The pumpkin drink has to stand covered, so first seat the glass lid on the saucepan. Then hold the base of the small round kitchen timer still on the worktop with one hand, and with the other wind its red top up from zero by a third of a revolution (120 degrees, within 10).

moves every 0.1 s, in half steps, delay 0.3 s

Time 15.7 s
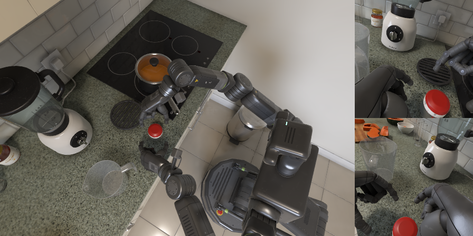C565 R487664319506591460401500484053t515500624i515593625m506543574r490540566l479539559e574659360 L487675302505565576600498495054t515500625i515407625m506457574r490460566l479461559e541631193

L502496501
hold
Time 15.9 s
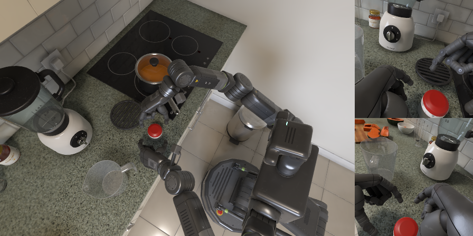C565 R487664319506591460401499484053t515500624i515593625m506543574r490540566l479539559e574659361 L486676304504566575600499495054t515500625i515407625m506457574r490460566l479461559e539631195

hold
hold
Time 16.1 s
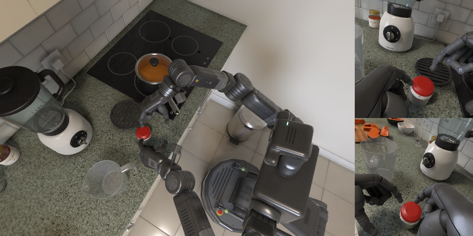C565 R487664319506591460401500484053t515500624i515593625m506543574r490540566l479539559e574659360 L486676304504566575600500495054t515500625i515407625m506457574r490460566l479461559e539631195

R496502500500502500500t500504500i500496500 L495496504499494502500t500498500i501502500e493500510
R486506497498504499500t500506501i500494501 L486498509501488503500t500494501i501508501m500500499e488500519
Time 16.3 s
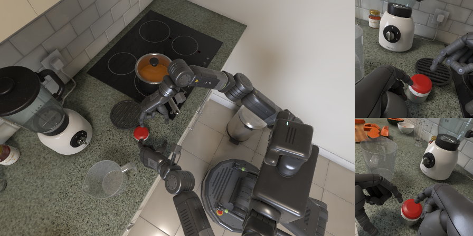C565 R487664319506591460401500484053t515500624i515593625m506543574r490540566l479539559e574659360 L486676304504566575600499495054t515500625i515407625m506457574r490460566l479461559e539631195

R470514493496506500500t500502500i500497500 L470498514500478500500t500499500i500502500m500499500e481498533
R457520491494508499500t500504500i500496500e480500456 L459500517500470500500t500496500i500506500e475500543
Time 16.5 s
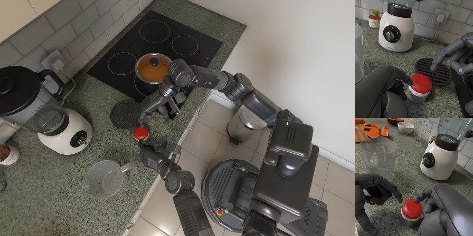C565 R487664319506591460401500484053t515500624i515593625m506543574r490540566l479539559e574659360 L486675304504566575600500495054t515500625i515407625m506457574r490460566l479461559e539631195

R451528490494510499500t500509500i500491500m500500498r500501498l500500498e480498447 L458504521501470503500t500488500i500513500m500500497r500500498l500500498e468504549
R454532489494512499500t500500499i500501500m500500501r500500501l500500501e480502447 L464516522501474503500t500502500i500499500m500501500r500500501l500500501e463512546
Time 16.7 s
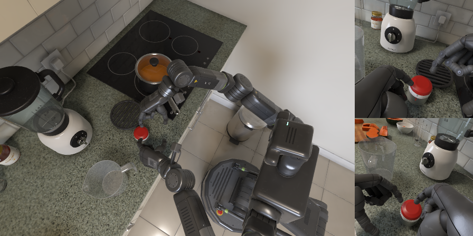C565 R486665319506591459401500485048t515503625i515590625m506543574r490540566l479539559e573659359 L485675305501566575600500499051t515498625i515409625m506457574r490460566l479461559e538631196

R466538491495510502500t500497500m500500501r500500501l500500501e485510468 L476532519502482501500t500504500i500493500m500500501r500500501l500500501e459524535
R478544495497506501500m500500501 L487548516500488500500t500507499m500500502l500500501e456536524
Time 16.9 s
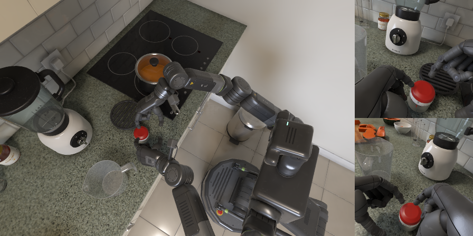C565 R481667318505590457401500488046t515504625i515588626m506543574r490540566l479539559e571659355 L480675307494566575600500509048t515497625i515411626m506456574r490460566l479461559e536631200

R490542502497504501500 L495552513e455544513
R500534500 L498544512e460542508
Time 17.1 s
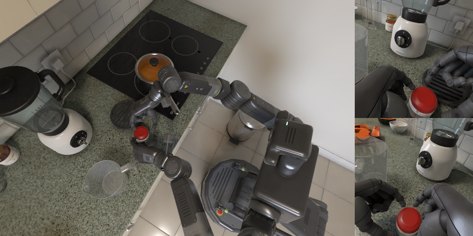C565 R476670317504589455400500492039t515510625i515583626m506543573r490540565l479539558e569659349 L475677309486565574598501518038t515491625i515419626m506457572r490460565l479461559e533631204

R506522501 L502530510e470534505
R507514499 L503516506e479526505
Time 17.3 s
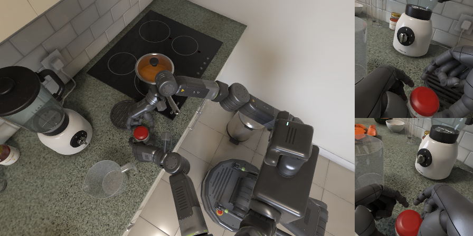C565 R473675316503589454400500494046t515505624i515588626m506543575r490540566l479539560e568661349 L474682310483565574597501522049t515497625i515410626m506456574r490460566l479461560e529635207

L503506504
hold
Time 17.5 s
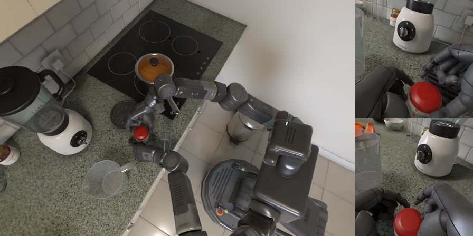C565 R472679316503588453400500495047t515504625i515589626m506544574r490540566l479539560e569663351 L473687312482566573597501523050t515497624i515409626m506456574r490460566l478461560e525639208

hold
R504498500
